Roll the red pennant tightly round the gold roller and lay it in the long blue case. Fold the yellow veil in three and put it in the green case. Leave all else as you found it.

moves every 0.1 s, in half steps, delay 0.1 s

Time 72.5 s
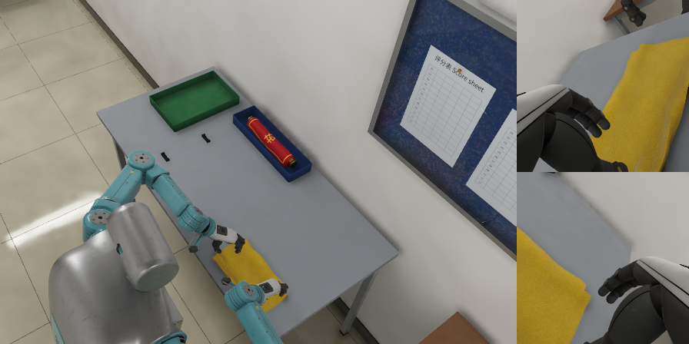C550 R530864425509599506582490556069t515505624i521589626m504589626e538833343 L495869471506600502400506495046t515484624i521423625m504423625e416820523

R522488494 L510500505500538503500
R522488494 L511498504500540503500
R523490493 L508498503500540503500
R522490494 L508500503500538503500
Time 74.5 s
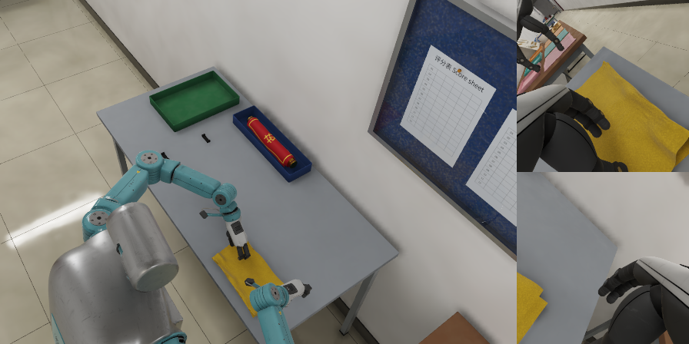C550 R547856420509599506582490556069t515505624i521589626m504589626e538825333 L502874474501600500445501584046t515484624i521423625m504423625e425818521

L504534502500502500500
L502528499t500497500i500503500m500503500
L503514497t500494500i500505500m500505500
L503506495m500505500
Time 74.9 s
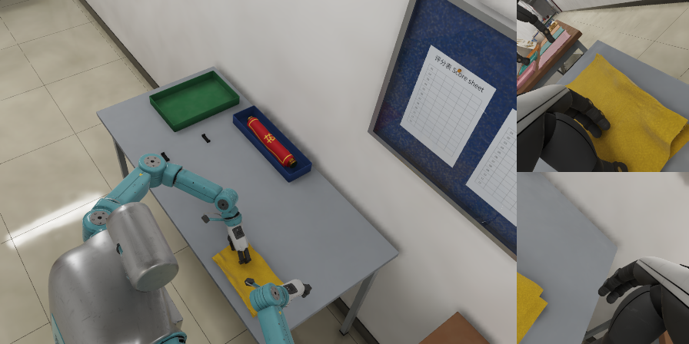C550 R547856420509599506582489556069t515505624i521589626m504589626e538825333 L503880474500600500446501584045t515483624i521424625m504424625e426821519

L505506493i500505500m500505500
L505506493t500495500i500505500m500505500
L505506493i500505500m500505500
L503506495t501495500i500504500m500505500
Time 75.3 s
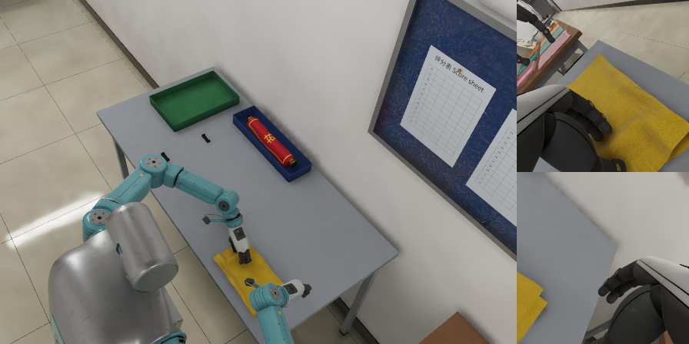C550 R547856420509599506582490556069t515505624i521589626m504589626e538825333 L504880472500600500446500584034t514479625i521430625m504430625e427821519

L503506495t501495500i500504500m500505500
L503506492t501495500i500504500m500505500
L503506492t501494500i500504500m500505500
L503506492t501494500i500504500m500505500
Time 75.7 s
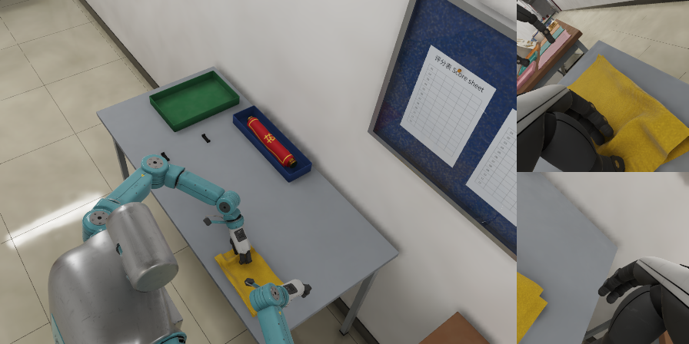C550 R547856420509599506582490556069t515505624i521589626m504589626e538825333 L505880471500600500446500584025t515475625i521436625m504436625e428821518

L505506493t501494500i500504500m500505500
L505506493t500494500i500504500m500505500
Lt500494500i500504500m500505500
Lt500494499i500504500m500505500
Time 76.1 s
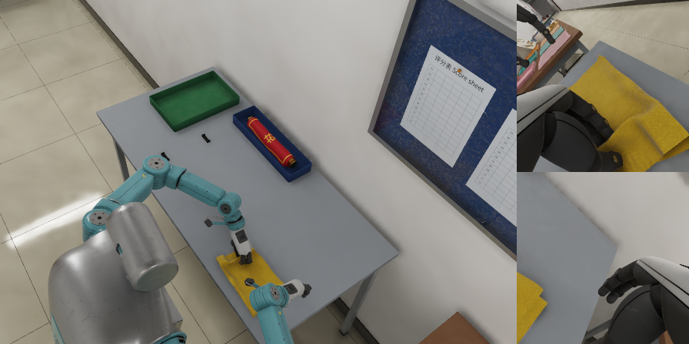C550 R547856420509599506582489556069t515505624i521589626m504589626e538825333 L506880470500600500446500584014t515470625i521441625m504442625e430821518

Lt501493499i500504500m500505500
Lt501498499i500505500m500506499
Li500505500m500506499
Li500505500m500506500
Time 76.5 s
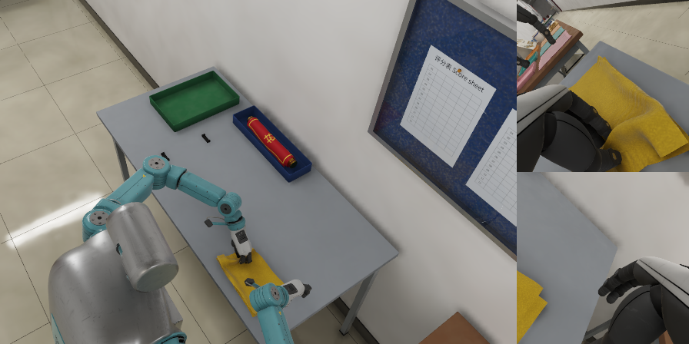C550 R547856420509599506582489556069t515505624i521589626m504589626e538825333 L506880470501600500446500584008t515469625i521445626m504447626e430821518

Li500505500m500506500
Li500506499m500501499
Lt500494499i500503499m500502499
Lt501486497i499507497m500505498
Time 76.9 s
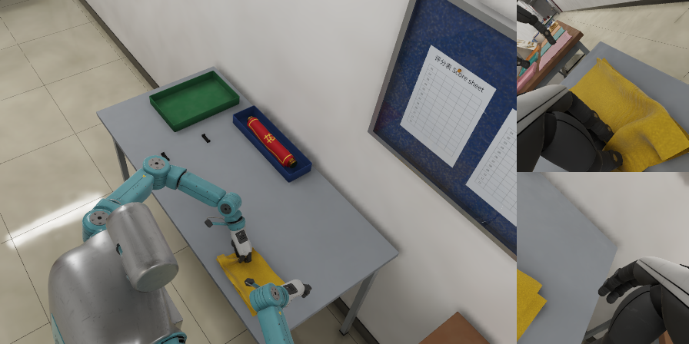C550 R547856420509599506582489556069t515505624i521589626m504589626e538825333 L506880469501600500446501584006t515470625i522450626m504450626e430821518

Lt502479494i498511495m500508497
Lt502476492i498512494m501508496
Lt502475492m501508496
hold
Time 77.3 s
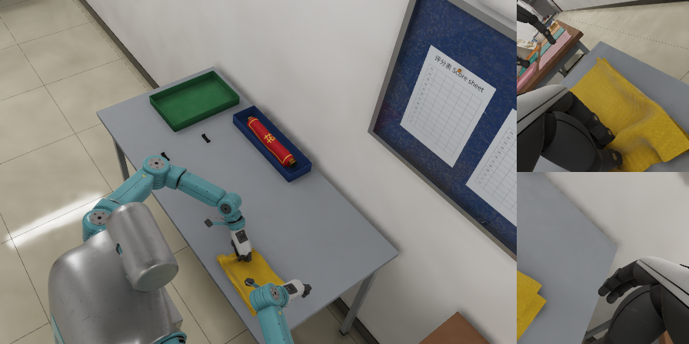C550 R547856420509599506582489556069t515505624i521589626m504589626e538825333 L506880470501600500446500584002t515470625i523454624m504452625e430821518

Li495508496
Li495508496
L499504498i496510495
L500484497i500513494m500508496
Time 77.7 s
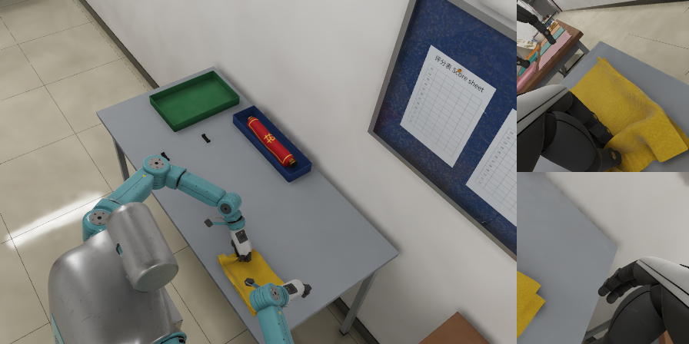C550 R547856420509599506582490556069t515505624i521589626m504589626e538825333 L506880470501600500446500584001t514468625i518452625m504452625e430821518

L502460493t503476492
L506444492
L505444493e507468502
L503464495
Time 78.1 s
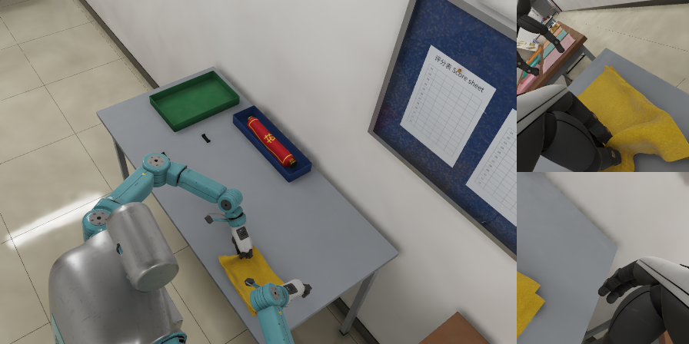C550 R547856420509599506582490556069t515505624i521589626m504589626e538825333 L507871468500600500446500584000t515467625i519452625m503454625e430818518

L500486497
hold
hold
hold
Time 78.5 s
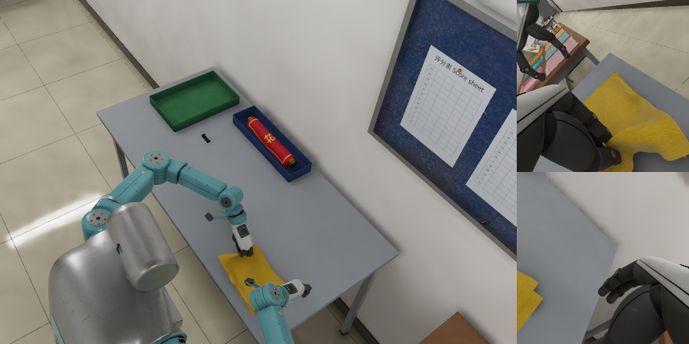C550 R547856420509599506582490556069t515505624i521589626m504589626e538825333 L507868468500600500446500584000t515467625i519452625m503454625e431815518

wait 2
L508468488499496498500
L516434476496492498500
L521416469496490498500
L519416470496488498500
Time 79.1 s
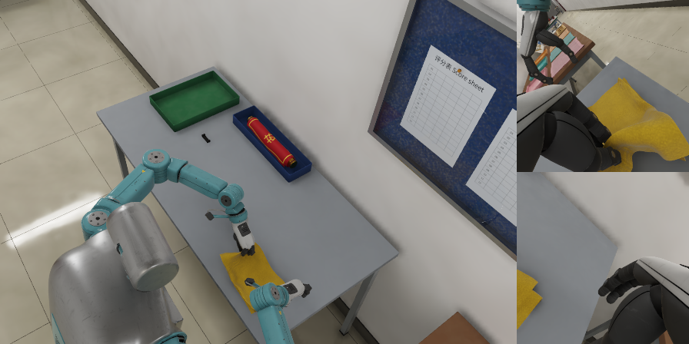C550 R547856420509599506582490556069t515505624i521589626m504589626e538825333 L508861465501600498444502583000t515467625i519452625m503454625e432812518

L518414471496484495500e513450494
L516412473496480495500e510446494
L516410473496476495500e511446491
L514408477496472495500e505444490
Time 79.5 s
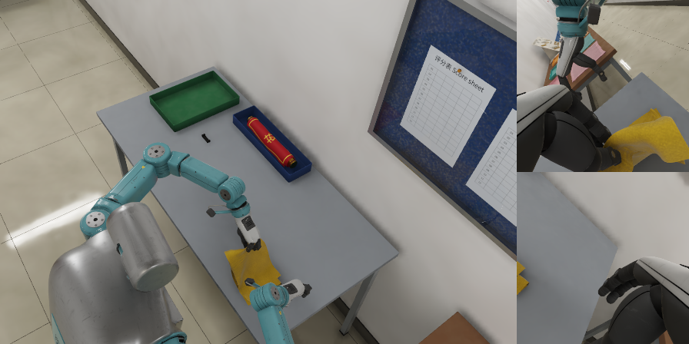C550 R547856420509599506582490556069t515505624i521589626m504589626e538825333 L512843459504600496435505576000t514467625i519452625m503454625e435803517

L514412485496470495500e498442491
L513420499496468495500
L514438525496466495500
L511454552498464494500
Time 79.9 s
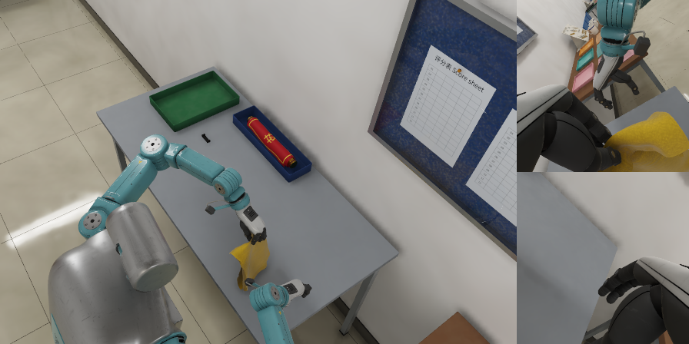C550 R547856420509599506582489556069t515505624i521589626m504589626e538825333 L515825456508600495420509560000t514467625i519452625m503454625e435791515

L509470577500464494500
L508480588500464494500
L509486596499462493500
L508484597501462492500
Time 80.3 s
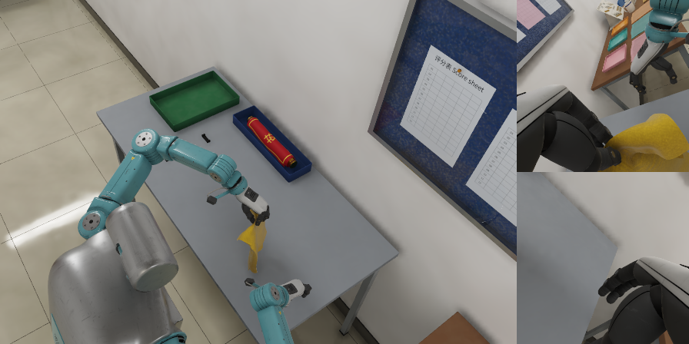C550 R547856420509599506582490556069t515505624i521589626m504589626e538825333 L518817470513599496408513537000t514467625i519452625m503454625e428788517

L508484597502464493500e468490509
L509484596500464494500
L509484596500462494500
L509484596502462493500
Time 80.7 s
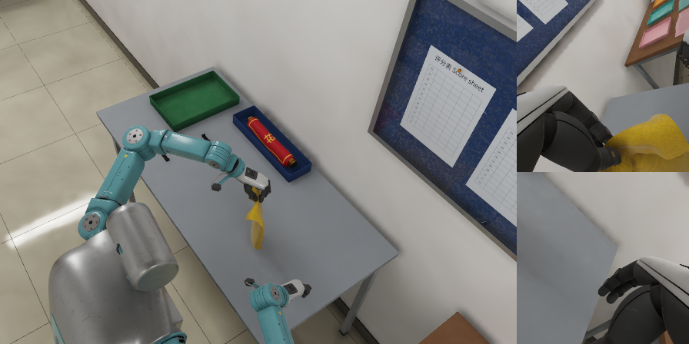C550 R547856420509599506582490556069t515505624i521589626m504589626e538825333 L520814493519598501402519507000t514467625i519452625m503454625e420787520

L509484596502464493500
L509486596500464494500
L509486596500462494500e499492498
L509484596502462493500e500490497
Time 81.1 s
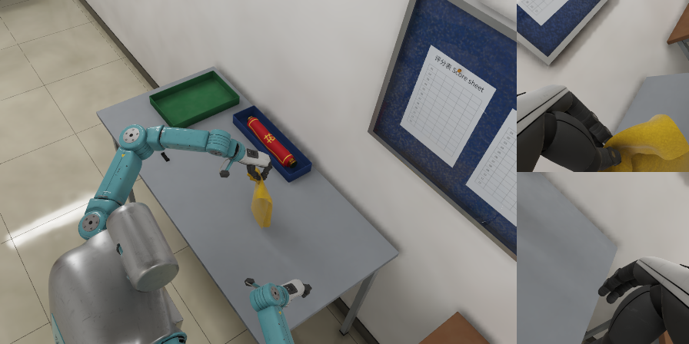C550 R547856420509599506582489556069t515505624i521589626m504589626e538825333 L522811511522597506404523484000t514467625i519452625m503454625e419787520

L509482593502464493500e507492496
L511486594500464494500e514494495
L511486594501462492500
L508484588502464493500
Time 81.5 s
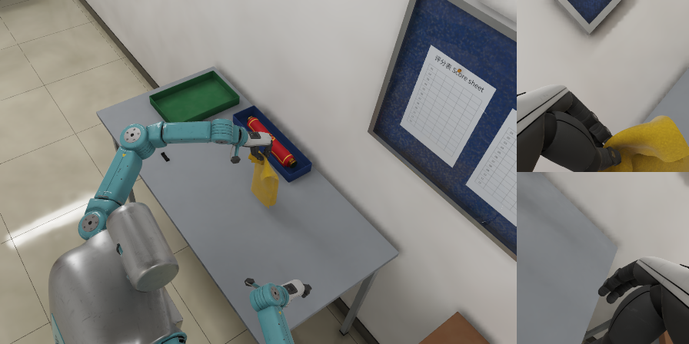C550 R547856420509599506582490556069t515505624i521589626m504589626e538825333 L524807534524596513414527456000t514467625i519452625m503454625e421785519

L505492557502478496500
hold
hold
hold
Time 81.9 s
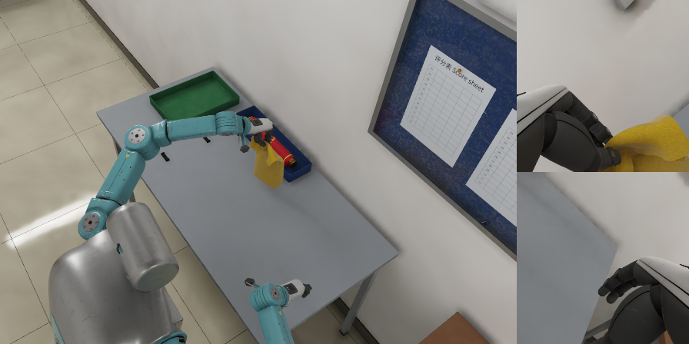C550 R547856420509599506582490556069t515505624i521589626m504589626e538825333 L525806544524596517422529445000t514467625i519452625m503454625e423785518

hold
hold
hold
B500501500
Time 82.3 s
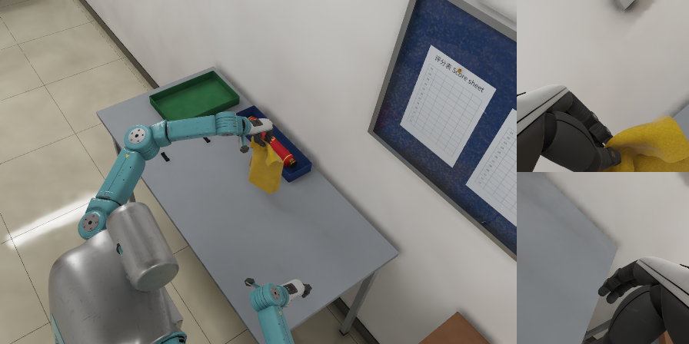C550 R547856420509599506582490556069t515505624i521589626m504589626e538825333 L525806544525595517422530446000t514467625i519452625m503454625e423785518

B501505500
B503511500
L500500503 B505518500
B507525500
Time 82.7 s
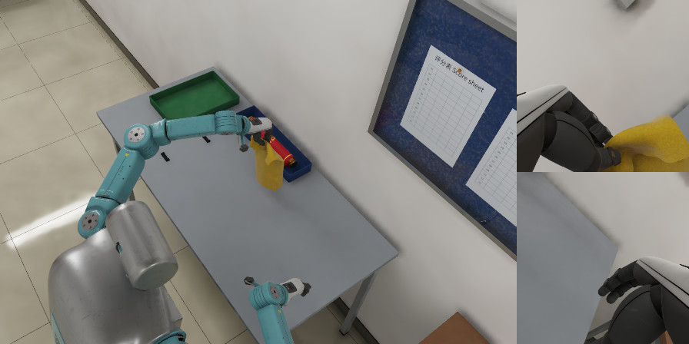C550 R546856423509599506582489556069t515505624i521589626m504589626e537825337 L524805547524595517422530446000t514467625i519452625m503454625e422785523

B508531501
B510537501
B511542501
B513547500
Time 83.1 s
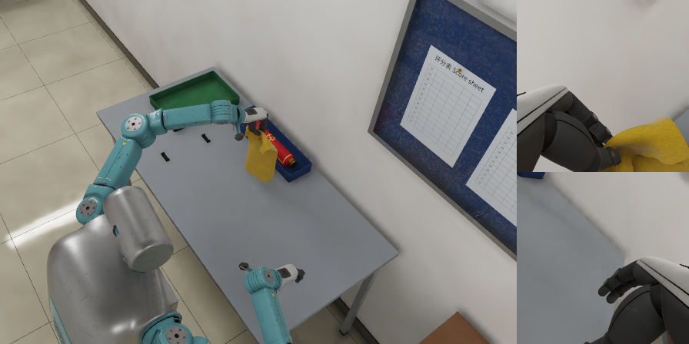C550 R541856435509599506582489556069t515505624i521589626m504589626e533825348 L520805559524595517422530445000t514467625i519452625m503454625e418785533

B514552500
B515557501
B516560501
B517563501
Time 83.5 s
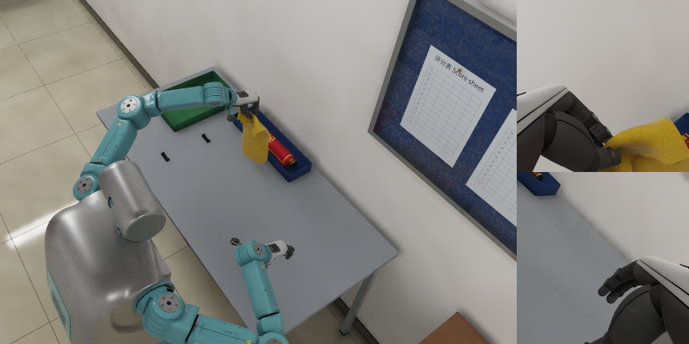C550 R534856458509599506582490556069t515505624i521589626m504589626e525825371 L512805582524595517422530445000t514467625i519452625m503454625e410785556

B517565501
B518567501
B518568501
B518568501
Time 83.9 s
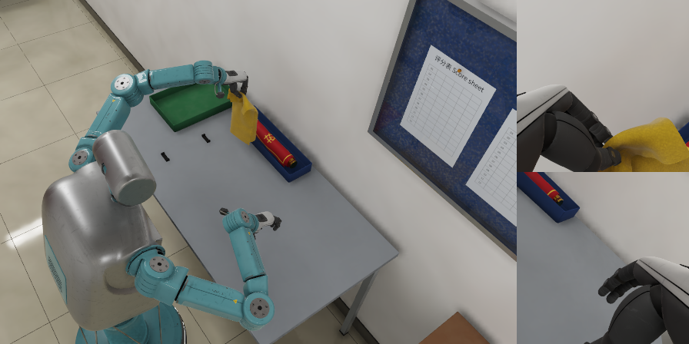C550 R523856487509599506582490556069t515505624i521589626m504589626e516825400 L501805611524595517422530445000t514467625i519452625m503454625e400785584

B518568501
B518567501
B518565501
B517562501
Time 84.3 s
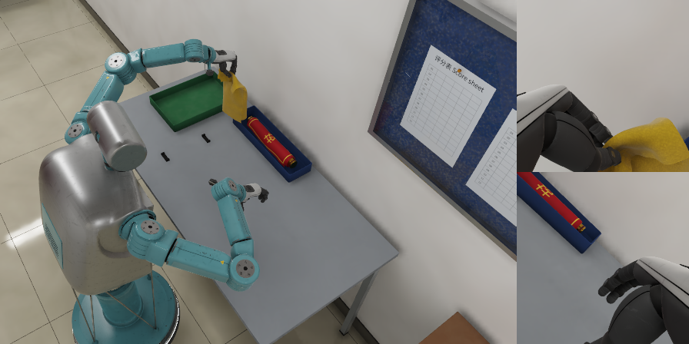C550 R513856517509599506582490556069t515505624i521589626m504589626e505825430 L490805641524595517422530445000t514467625i519452625m503454625e389785614

R502500499 B516559501
B515556500
B513552500
B512547501
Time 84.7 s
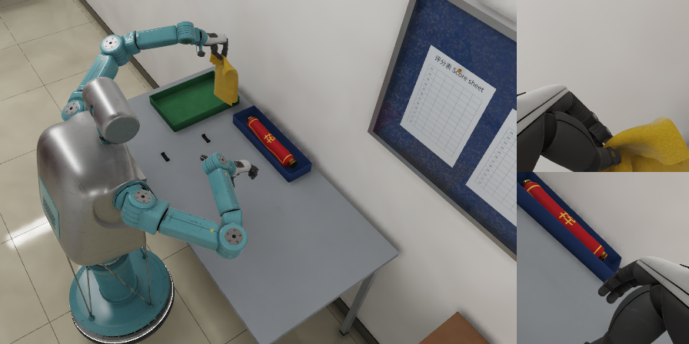C550 R503856543509599506582490557069t515505624i521589626m504589626e496825456 L481805667524595517422530445000t514467625i519452625m503454625e379785640

B511542501
B510536500
B508530500
B506524501
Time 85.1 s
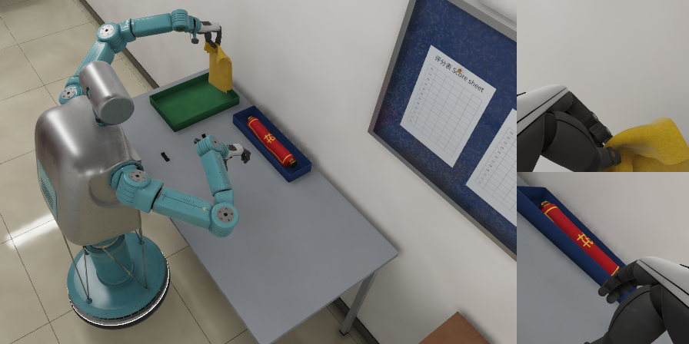C550 R497856562509599506582490557069t515505624i521589626m504589626e489825475 L474806686524595517422530445000t514467625i519452625m503454625e372785658

B505518501
B503511500
hold
hold
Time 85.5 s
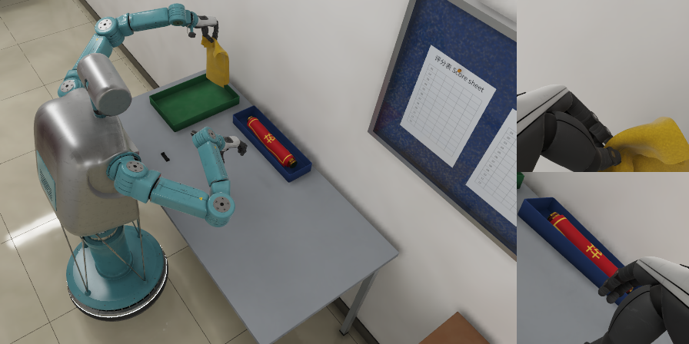C550 R494856570509599506582490557069t515505624i521589626m504589626e486825483 L470806694524595517422530444000t514467625i519452625m503454625e369785667

hold
hold
hold
hold
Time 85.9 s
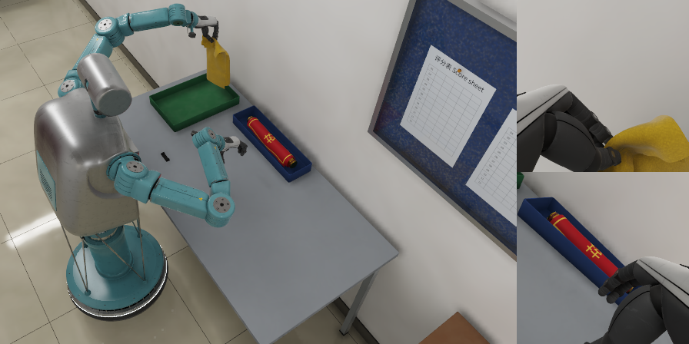C550 R494856570509599506582490557069t515505624i521589626m504589626e486825483 L471805694524595517422530444000t514467625i519452625m503454625e369785666

hold
hold
hold
hold
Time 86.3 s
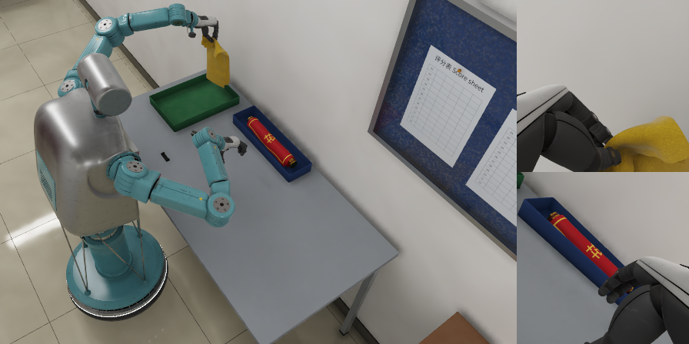C550 R494856570509599506582490557069t515505624i521589626m504589626e486825483 L470805694524595517422530444000t514467625i519452625m503454625e369785666

hold
hold
hold
hold
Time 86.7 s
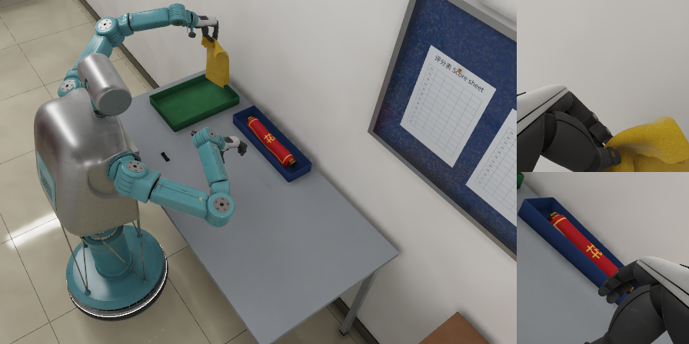C550 R494856570509599506582490557069t515505624i521589626m504589626e486825483 L470805694524595517422530445000t514467625i519452625m503454625e369785666

hold
hold
hold
hold
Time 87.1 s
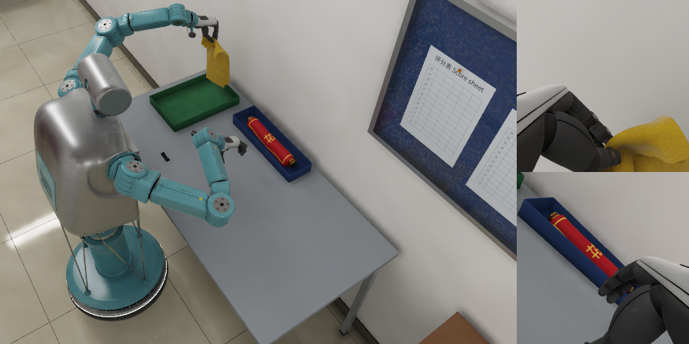C550 R494856570509599506582490557069t515505624i521589626m504589626e486825483 L470805694524595517422530445000t514467625i519452625m503454625e369785666

hold
hold
hold
hold
L504536499498500504500
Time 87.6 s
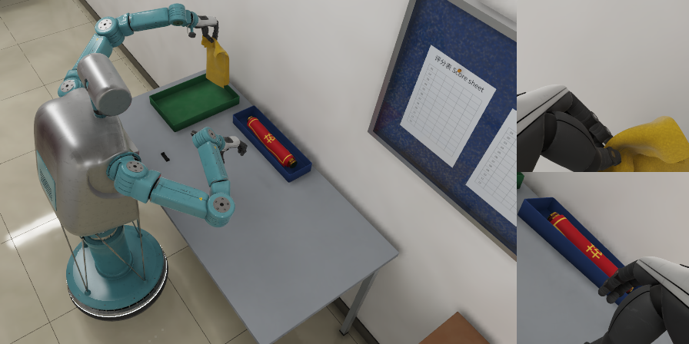C550 R494856570509599506582490557069t515505624i521589626m504589626e486825483 L470805694524595517422530444000t514467625i519452625m503454625e369785666

L506572498495498507500
L498588491492498509500
L486580483492500509500
L469574474492500509500e474520512
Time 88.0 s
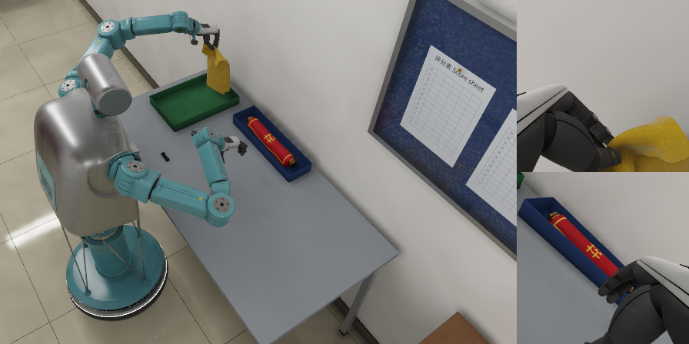C550 R494856570509599506582490557069t515505624i521589626m504589626e486825483 L470820692519597514421523443000t514467625i519452625m503454625e369791668

L455570467494500511500e464514513
L446568462494500511500
L442568458494500508500
L441570456494500508500
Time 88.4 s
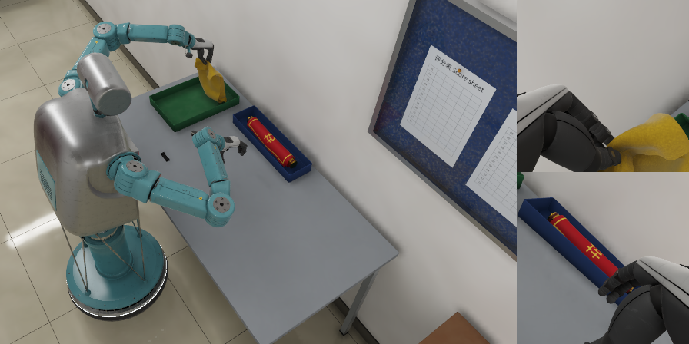C550 R494856570509599506582489557069t515505624i521589626m504589626e486825483 L462832686513599510420516442000t514467625i519452625m503454625e363793670

L442570458492500509500
L443568459492500509500
L443568459492500509500e467516505
L445568461492500509500
